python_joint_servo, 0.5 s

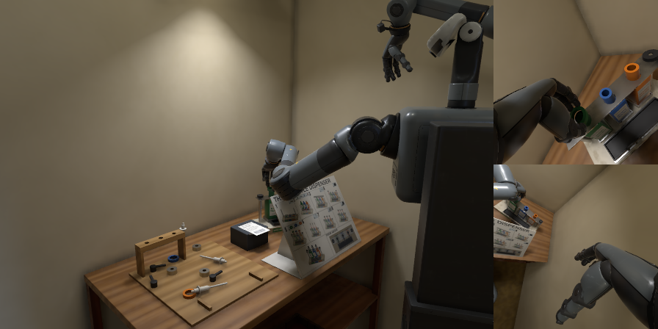R joints 143 30 -81 62 -69 104 -149, 386 117 691, -7 -39 -92, 89 39 -23, 96, tips 17 -13 122, 29 106 123, 6 107 125, -18 107 121. L joints -1 52 11 92 37 -66 26, 519 602 196, -2 -1 -100, -87 -49 2, 34, tips 17 -22 123, 26 -73 124, 6 -74 124, -13 -42 57. Torso joints 791. Base. Camera -967 267 653, 93 29 -23, 29 -96 -1
right.servo_j([2.497, 0.531, -1.409, 1.089, -1.202, 1.823, -2.598])
right.gripper.move(0.096)
right.move_thumb(0.017, -0.013, 0.122)
right.move_index(0.029, 0.106, 0.123)
right.move_middle(0.006, 0.107, 0.125)
right.move_ring(-0.018, 0.107, 0.121)
left.servo_j([-0.015, 0.915, 0.185, 1.609, 0.653, -1.160, 0.455])
left.gripper.move(0.034)
left.move_thumb(0.017, -0.022, 0.123)
left.move_index(0.026, -0.073, 0.124)
left.move_middle(0.006, -0.074, 0.124)
left.move_ring(-0.013, -0.042, 0.057)
torso.move(0.791)
base.move(0.000, 0.000, 0.000)

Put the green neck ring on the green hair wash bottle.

right.move_index(0.029, 0.106, 0.124)
left.servo_j([-0.009, 0.914, 0.181, 1.598, 0.653, -1.152, 0.449])
left.gripper.move(0.019)
left.move_thumb(0.018, -0.033, 0.121)
left.move_index(0.026, -0.069, 0.124)
left.move_middle(0.006, -0.068, 0.123)
